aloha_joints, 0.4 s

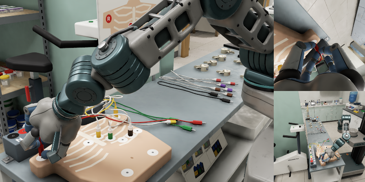R joints 26 -96 49 82 42 22 41, 584 339 82, 67 4 -74, 74 4 67, 53, tips 0 -31 162, 10 0 153, 0 41 158, -10 0 153. Torso joints 550. Base. Camera 35 651 459, 58 -72 -39, -78 -63 0
[0.458, -1.675, 0.862, 1.430, 0.725, 0.390, 0.716, 0.33, 0.000, -0.031, 0.162, 0.010, 0.000, 0.153, 0.000, 0.041, 0.158, -0.010, 0.000, 0.153, 0.550, 0.000, 0.000, 0.000]

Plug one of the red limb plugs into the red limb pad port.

[0.383, -1.431, 0.830, 1.290, 0.466, 0.721, 0.625, 0.33, 0.000, -0.031, 0.162, 0.000, 0.000, 0.148, 0.000, 0.041, 0.157, 0.000, 0.000, 0.148, 0.550, 0.000, 0.000, 0.000]
